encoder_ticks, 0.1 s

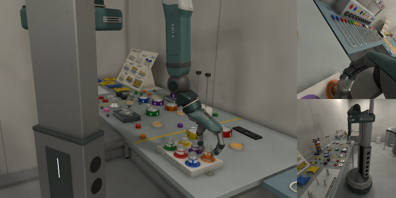R joints 95 83 93 -33 0, 28 -513 56, 0 1 -100, -9 -100 -1, 23, tips 15 28 124, 24 66 125, 6 66 125. Torso joints 980. Base. Camera -742 -731 444, 83 48 -27, 51 -86 1
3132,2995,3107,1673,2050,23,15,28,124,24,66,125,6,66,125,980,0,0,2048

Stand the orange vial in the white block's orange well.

3132,3017,3085,1672,2050,9,15,33,123,23,62,125,6,64,124,980,0,0,2048
